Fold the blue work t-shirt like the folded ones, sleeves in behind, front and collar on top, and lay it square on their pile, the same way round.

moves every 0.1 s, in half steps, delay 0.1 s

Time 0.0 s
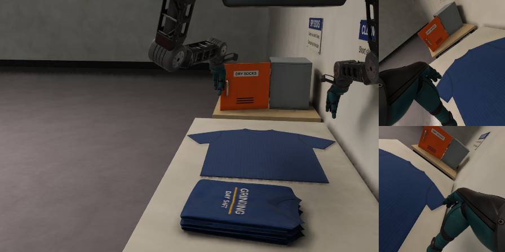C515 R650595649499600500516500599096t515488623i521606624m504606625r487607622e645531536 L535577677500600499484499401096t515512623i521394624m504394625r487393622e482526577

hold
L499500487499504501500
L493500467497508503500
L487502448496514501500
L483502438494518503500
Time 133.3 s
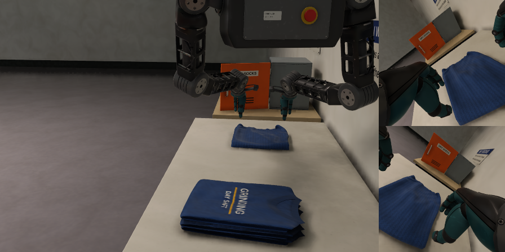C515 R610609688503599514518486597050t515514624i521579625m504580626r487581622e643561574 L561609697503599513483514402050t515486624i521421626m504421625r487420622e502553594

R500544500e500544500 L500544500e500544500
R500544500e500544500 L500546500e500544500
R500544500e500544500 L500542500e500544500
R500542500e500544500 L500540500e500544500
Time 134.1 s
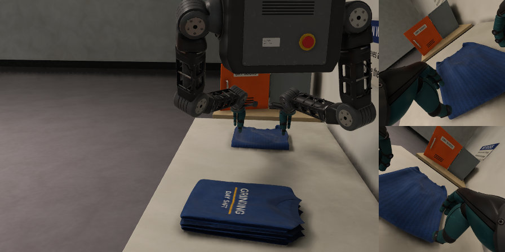C515 R610627688503599514518486597050t515514624i521579625m504580626r487581622e643579574 L561627697503599513483514402050t515486624i521421626m504421625r487420622e502571594

R500540500e501544501 L500540500e500544500
R500530500e503544500 L500532500e496544501
R500520500e501532501 L500520500e497532500
hold
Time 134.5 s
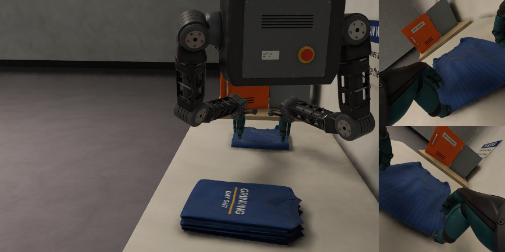C515 R610635688503599514518486597050t515514624i521579625m504580626r487581622e643588574 L561635697503599513483514402050t515486624i521421626m504421625r487420622e501580594

hold
hold
hold
hold
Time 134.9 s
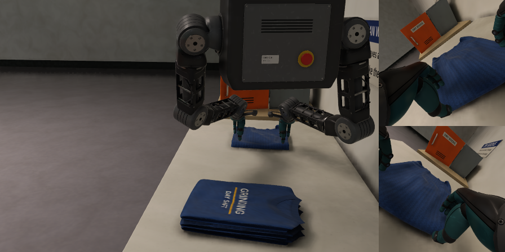C515 R610636688503599514518486597050t515514624i521579625m504580626r487581622e643590574 L561636697503599514483514402050t515486624i521421626m504421625r487420622e501582594

R500508500 L500508500
R500516500 L500516500
R500524500 L500524500501502501500
R500526500500498500500 L500528500
R503528500 L500530500
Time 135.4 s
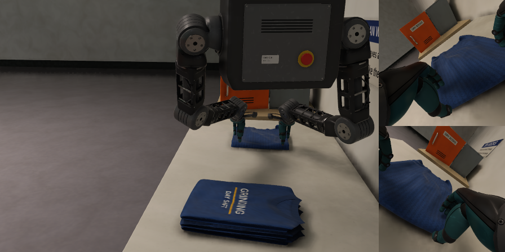C515 R610638688502599514518486597050t515514624i521579625m504580626r487581622e643590574 L561638697502599514482514403050t515486624i521421626m504421625r487420622e502582594

R503526500 L501528501
R501524499 L503526500
R500520500 L500522500
R500512500
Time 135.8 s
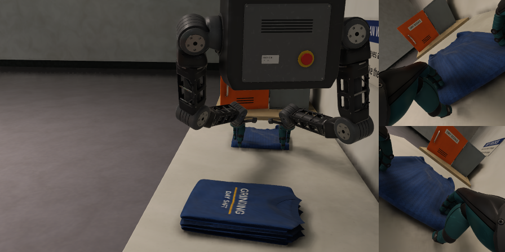C515 R610643688502599514518486597050t515514624i521579625m504580626r487581622e643590574 L562644697502599514482514403050t515486624i521421626m504421625r487420622e503582594

hold
L500500500
hold
R500502500
hold
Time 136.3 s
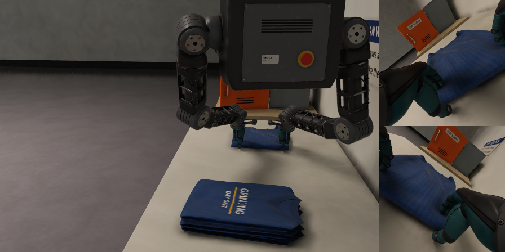C515 R610645688502599514518486597050t515514624i521579625m504580626r487581622e642590574 L562645697502599514482514403050t515486624i521421626m504421625r487420622e504582594

R500504500 L500504500
R500506500 L500506500
R500506500 L501506501
R500506500 L500506503
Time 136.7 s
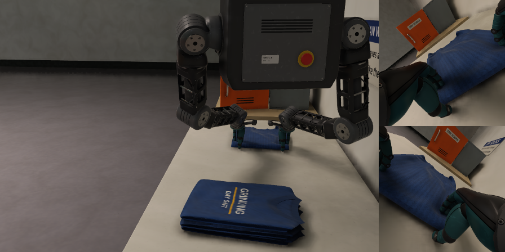C515 R610646688502599514518486597050t515514624i521579625m504580625r487581622e642590574 L562646697502599514482514403050t515486624i521421626m504421625r487420622e504582594

R500506500 L499508501
R500506500 L500508500m500499500
R500506500
Rt501501501m501500500 Lt500498500
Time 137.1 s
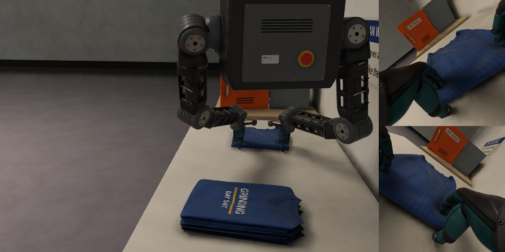C515 R610646688502599514518486597051t514514624i521579625m504580625r487580622e642590574 L562646698502599514482514403051t515487624i521421626m504421625r487420622e504582595

Ri500501501 Lt500498500
hold
L497506497500500500500t500497500m499499501
Rt502502500 Li500499500
Rm500499500
L499506499
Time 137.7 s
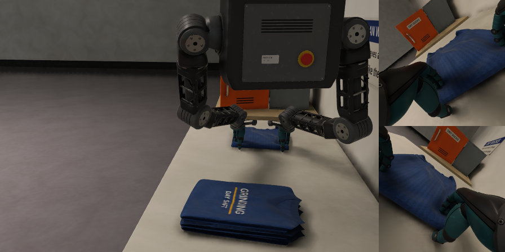C515 R610646688502599514518486597051t515514625i521580626m504579625r487580622e642590575 L562646698502599514482514403051t515486624i521420626m503420626r487420622e504582595

Ri501500500
Ri501500499
Ri500499499r500495500 Li500501500m500501500r500504500
R500508500t501507499i499496499m500498499r500493500 Lt501494500i500504500m501502500r500506500
Rt501513498i499493499m500496499 L499506501t501488499i500507499m501504499
R501506501t501521496i500488499m500494499 Lt502479496i500512498m500507498r500504500
R501504501t502528493i500483497m500491499r500497500 L499506501t501479495i500513497m500508498r500504500
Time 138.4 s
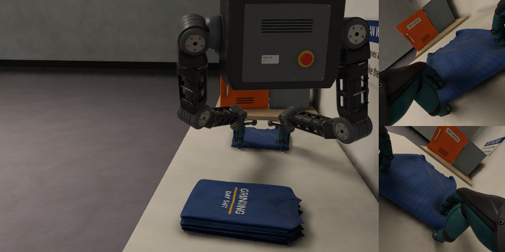C515 R610646689502599514518486597042t515519624i521576625m504577624r487574622e642590575 L562647698502599514482514403043t515481624i521424625m504423625r487425622e505581595

R500504500i500485497m500491499r500496500 L500506500t501483496i499512498m500508499r500505500
R500506500t501511497m500492499r500494500 L500506500t500492499m500506500r500505500
R500508500t499499501i500495500m500494500r500493500 L500506500t500500501i500503500r500505500
R500508500t499496502i500497500m500496500 L499508499t499503501m500504500r500505500
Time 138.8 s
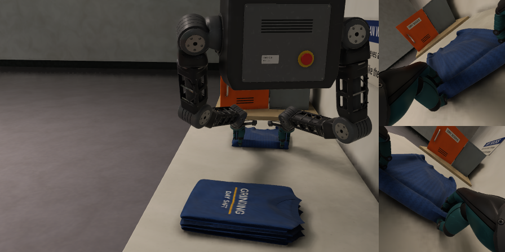C515 R611646690502599514518485597010t517542619i521564623m504569624r487570622e642590575 L562647699502599514482514403013t517461620i520436623m504431624r487431622e505581596

R500508500t499494503i500499501m500499501r500498500 L499508499t499505502i500500501m500502501r500502500
Rt499491503i500503501r500501500 L499508499t499509503i500494502m500497501r500499500
R501508499t499490503i500505502m500501502r500503500 Lt499511503i500495502m500499501r500497500
Rt499495502i500504501m500502501r500500499 L499508499t499506502m500499501r500501500
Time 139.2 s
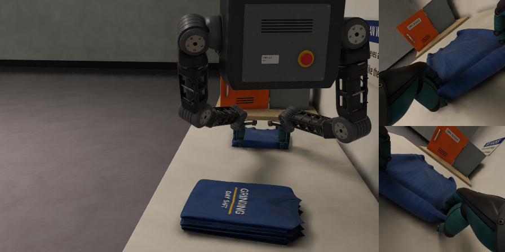C515 R611646690503599515518485597016t516534623i521562624m504566624r487566622e642590576 L562647700502599515482515403019t516467623i521435624m504432624r487434622e506581596

R501506501t499497501i500503501m499499501r500500499 L499508501t500496499i500501500m500501500r500504500
R501508501t500501500i500500501m499497501r500498500 Lt501488497i500505499m500503500
R501506501t500509498i500498500m500499500r500495500 L497508500t502478493i500510497m500505499
R501508501t501518495i500493498m500498499 L497508500t503475490i500513496m500506498
